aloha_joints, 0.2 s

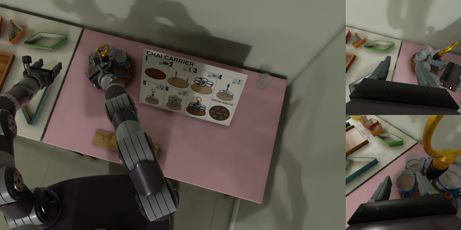R joints -19 64 39 46 -41 -23 -154, 629 64 118, 60 47 -65, 61 -79 0, 66. L joints 10 22 64 63 128 25 32, 612 213 246, 74 -21 -64, -27 -96 0, 66. Torso joints 836. Base. Camera 48 -238 1510, 25 -1 -97, -7 -100 0
[0.178, 0.377, 1.125, 1.094, 2.241, 0.443, 0.557, 0.71, -0.328, 1.118, 0.680, 0.811, -0.708, -0.398, -2.690, 0.70, 0.836, 0.000, 0.000, 0.000]

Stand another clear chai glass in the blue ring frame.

[0.178, 0.376, 1.126, 1.094, 2.242, 0.443, 0.557, 0.71, -0.309, 0.952, 0.788, 0.909, -0.670, -0.435, -2.746, 0.70, 0.836, 0.000, 0.000, 0.000]
